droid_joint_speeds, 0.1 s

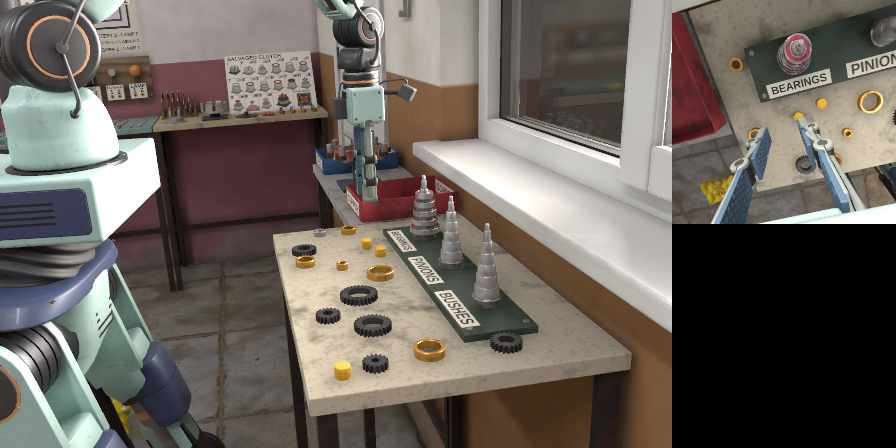R joints -39 42 -1 99 1 39 29, 431 319 910, 0 0 -100, 16 -99 0, 42. Torso joints 420. Base. Camera 386 -831 1206, -1 95 -30, 100 -1 -6

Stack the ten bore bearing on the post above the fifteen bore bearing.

[-0.42, 0.09, -0.01, 0.21, 0.02, -0.30, 0.39, 0.70, 0.000, 0.000, 0.000, 0.00]
